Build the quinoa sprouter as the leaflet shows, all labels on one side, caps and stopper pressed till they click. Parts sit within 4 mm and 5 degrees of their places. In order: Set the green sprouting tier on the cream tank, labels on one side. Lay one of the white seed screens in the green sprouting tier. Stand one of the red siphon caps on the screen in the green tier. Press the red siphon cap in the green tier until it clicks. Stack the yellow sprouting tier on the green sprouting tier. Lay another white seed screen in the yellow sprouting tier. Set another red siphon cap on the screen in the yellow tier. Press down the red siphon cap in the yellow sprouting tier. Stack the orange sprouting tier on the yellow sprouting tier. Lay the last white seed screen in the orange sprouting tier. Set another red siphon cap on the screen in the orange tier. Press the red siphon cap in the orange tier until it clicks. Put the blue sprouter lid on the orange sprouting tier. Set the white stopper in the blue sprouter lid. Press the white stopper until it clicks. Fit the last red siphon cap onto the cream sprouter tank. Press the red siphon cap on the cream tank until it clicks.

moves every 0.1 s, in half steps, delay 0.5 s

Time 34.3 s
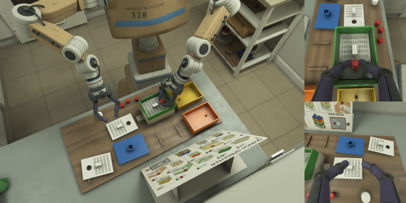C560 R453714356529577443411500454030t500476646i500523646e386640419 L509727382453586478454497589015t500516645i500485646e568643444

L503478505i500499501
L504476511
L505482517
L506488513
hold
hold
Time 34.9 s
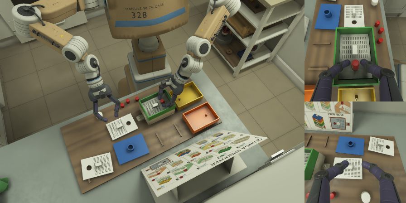C560 R453714356529577443411500454030t500476646i500523646e386640419 L509726382453586478454497589023t500520646i500481647e568643444

hold
Lt500495500i500506500
hold
Lt500495500i500506500
Lt500495500i500506500
Lt500495500i500506500
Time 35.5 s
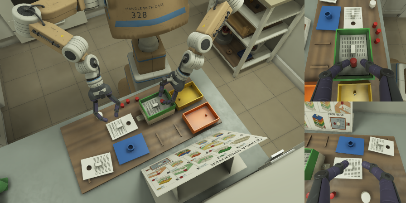C560 R453714356529577443411500454030t500476646i500523646e386640419 L509723383453586478454497589023t500520646i500480647e570640445

Lt500495500i500506500
Lt500496498i500507497
Lt500495497i500509495
Lt500493497i500511495
L502508502i500507498
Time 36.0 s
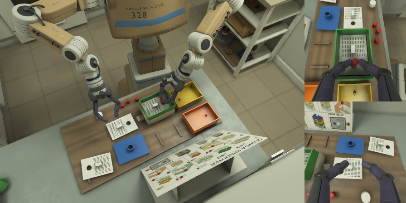C560 R453714356529577443411500454030t500476646i500523646e386640419 L509723383453586478454497589011t500514646i500487647e570640445

L502518502
L502524502
L502528502
L504530503i500506498
L506530503
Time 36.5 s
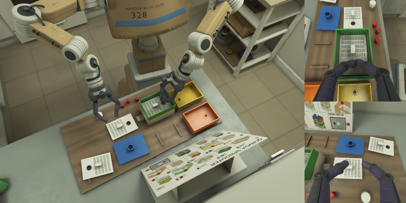C560 R453714356529577443411500454030t500476646i500523646e386640419 L509723383453586478454497589000t500510645i500494645e570640445

Lt500492498i500508497
Lt500490497i500509496
Lt500488496i500510496
Lt500487495i500510495
L510504502t500490496i500508496
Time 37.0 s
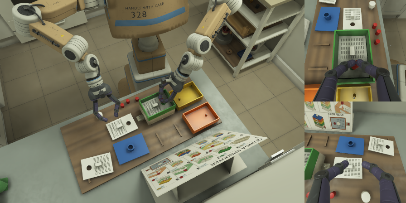C560 R453714356529577443411500454030t500476646i500523646e386641419 L508724383452585478455497589001t500511645i500494646e569642445

L512488504t500497499i500503499
L514474504500500500500t500501500i500499500
L510478504t500504500i500496500
L503492505t500506500i500494500
L499512506496500499500t500508500i500487501
